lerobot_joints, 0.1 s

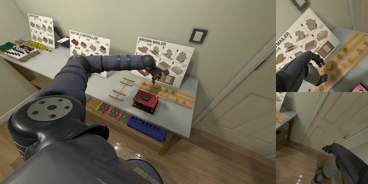R joints -8 65 54 127 79 -105 16, 357 -452 331, 0 0 -100, 100 0 0, 96, tips 15 -12 123, 21 106 124, 4 106 125, -13 107 122, -28 104 102. L joints 65 57 -75 102 47 -63 54, 589 274 119, -1 0 -100, -100 -3 1, 29, tips 15 -24 124, 23 -68 125, 6 -68 125, -10 -40 66, -21 -39 60. Torso joints 734. Base. Head 38 50. Camera 110 48 621, 50 40 -77, 62 -78 0
{"right_j1.pos": -8.1, "right_j2.pos": 64.7, "right_j3.pos": 53.8, "right_j4.pos": 126.8, "right_j5.pos": 79.1, "right_j6.pos": -105.0, "right_j7.pos": 15.9, "right_grip.pos": 100, "right_thumb_x.pos": 14.9, "right_thumb_y.pos": -12.0, "right_thumb_z.pos": 123.1, "right_index_x.pos": 21.1, "right_index_y.pos": 105.6, "right_index_z.pos": 124.2, "right_middle_x.pos": 3.9, "right_middle_y.pos": 106.2, "right_middle_z.pos": 125.3, "right_ring_x.pos": -12.6, "right_ring_y.pos": 106.7, "right_ring_z.pos": 121.6, "right_little_x.pos": -28.2, "right_little_y.pos": 104.4, "right_little_z.pos": 102.2, "left_j1.pos": 65.0, "left_j2.pos": 56.5, "left_j3.pos": -75.0, "left_j4.pos": 102.4, "left_j5.pos": 46.9, "left_j6.pos": -62.9, "left_j7.pos": 53.8, "left_grip.pos": 30, "left_thumb_x.pos": 15.2, "left_thumb_y.pos": -24.2, "left_thumb_z.pos": 124.1, "left_index_x.pos": 23.4, "left_index_y.pos": -68.3, "left_index_z.pos": 125.0, "left_middle_x.pos": 5.8, "left_middle_y.pos": -68.5, "left_middle_z.pos": 125.1, "left_ring_x.pos": -9.6, "left_ring_y.pos": -40.3, "left_ring_z.pos": 65.9, "left_little_x.pos": -21.3, "left_little_y.pos": -39.1, "left_little_z.pos": 59.6, "t1.pos": 734.4, "forward.pos": 0.0, "left.pos": 0.0, "turn_left.pos": 0.0, "pan.pos": 38.4, "tilt.pos": 50.4}

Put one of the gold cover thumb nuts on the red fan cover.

{"right_j1.pos": -8.0, "right_j2.pos": 64.7, "right_j3.pos": 53.9, "right_j4.pos": 126.8, "right_j5.pos": 79.1, "right_j6.pos": -105.1, "right_j7.pos": 16.0, "right_grip.pos": 100, "right_thumb_x.pos": 14.9, "right_thumb_y.pos": -11.9, "right_thumb_z.pos": 123.1, "right_index_x.pos": 21.1, "right_index_y.pos": 105.6, "right_index_z.pos": 124.3, "right_middle_x.pos": 3.9, "right_middle_y.pos": 106.2, "right_middle_z.pos": 125.3, "right_ring_x.pos": -12.6, "right_ring_y.pos": 106.7, "right_ring_z.pos": 121.6, "right_little_x.pos": -28.2, "right_little_y.pos": 104.3, "right_little_z.pos": 102.2, "left_j1.pos": 64.0, "left_j2.pos": 52.7, "left_j3.pos": -75.4, "left_j4.pos": 93.2, "left_j5.pos": 48.0, "left_j6.pos": -56.8, "left_j7.pos": 46.9, "left_grip.pos": 33, "left_thumb_x.pos": 14.8, "left_thumb_y.pos": -23.3, "left_thumb_z.pos": 124.6, "left_index_x.pos": 23.4, "left_index_y.pos": -69.8, "left_index_z.pos": 124.8, "left_middle_x.pos": 5.8, "left_middle_y.pos": -69.8, "left_middle_z.pos": 124.8, "left_ring_x.pos": -9.6, "left_ring_y.pos": -40.4, "left_ring_z.pos": 65.5, "left_little_x.pos": -21.3, "left_little_y.pos": -39.4, "left_little_z.pos": 59.1, "t1.pos": 734.4, "forward.pos": 0.0, "left.pos": 0.0, "turn_left.pos": 0.0, "pan.pos": 38.2, "tilt.pos": 50.4}
